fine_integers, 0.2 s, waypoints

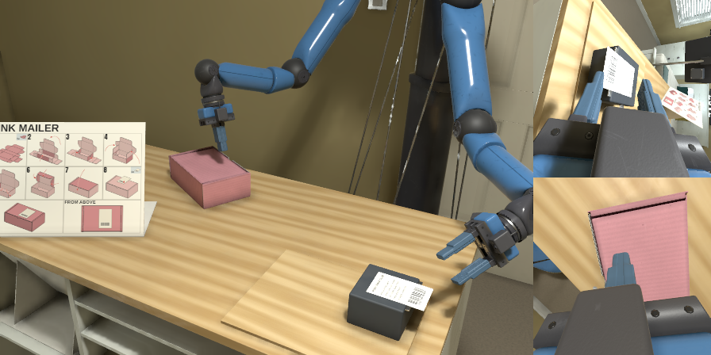R 622 -113 141, -1 35 -94, 100 3 0, 0. L 501 653 142, 89 -13 -43, 30 -54 79, 48. Base. Camera 1235 1187 737, -46 -77 -44, -86 51 0
62178,-11269,14140,-19907,-20612,-3544,0,50081,65306,14150,20127,9942,11580,4759,0,0,0

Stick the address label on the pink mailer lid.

62202,-11310,14112,-19902,-20607,-3545,0,51517,65022,11724,20123,10029,11616,4759,-9,17,3
